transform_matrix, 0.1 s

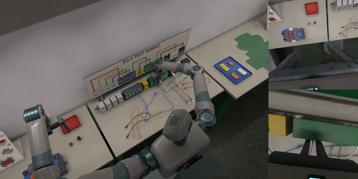R 707 -363 56, 0 0 -100, -1 -100 0, 21. L 427 551 542, 0 0 -100, 0 -100 0, 128. Base. Camera -135 354 1513, 50 -28 -82, -53 -85 -4
right matrix: 1.000 -0.009 -0.004 0.707 -0.009 -1.000 -0.002 -0.363 -0.004 0.002 -1.000 0.056; gripper: 0.021
left matrix: 1.000 0.001 -0.002 0.427 0.001 -1.000 -0.002 0.551 -0.002 0.002 -1.000 0.542; gripper: 0.128
base: 0.000 0.000 0.000

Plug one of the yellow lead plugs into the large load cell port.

right matrix: 1.000 -0.009 -0.004 0.706 -0.009 -1.000 -0.003 -0.363 -0.004 0.003 -1.000 0.061
left matrix: 1.000 0.001 -0.003 0.428 0.001 -1.000 -0.002 0.551 -0.003 0.002 -1.000 0.542
